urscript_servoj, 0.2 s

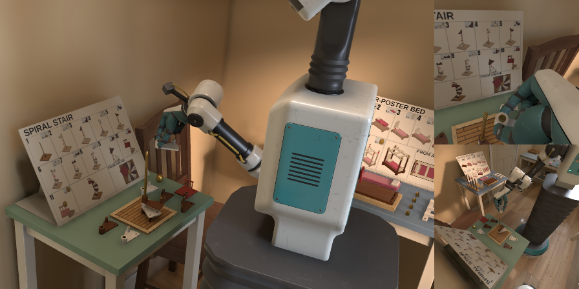R joints 5 27 129 7 -93 70, 450 -342 263, 32 26 -91, 63 -78 0, 5, tips 15 32 124, 16 59 125, 7 45 67, -10 41 59, -22 41 53. Torso joints 422. Base. Camera -84 852 872, 26 -87 -42, -94 -33 10
servoj([0.0911, 0.4770, 2.2435, 0.1226, -1.6309, 1.2231])
rq_move(241)
set_thumb([0.015, 0.032, 0.124])
set_index([0.016, 0.059, 0.125])
set_middle([0.007, 0.045, 0.067])
set_ring([-0.010, 0.041, 0.059])
set_little([-0.022, 0.041, 0.053])
set_torso([0.422])
set_base([0.000, 0.000, 0.0000])

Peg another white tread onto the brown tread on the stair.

servoj([0.1370, 0.4198, 2.1912, 0.0546, -1.6367, 1.1988])
rq_move(255)
set_thumb([0.016, 0.038, 0.122])
set_index([0.017, 0.053, 0.124])
set_little([-0.021, 0.041, 0.053])
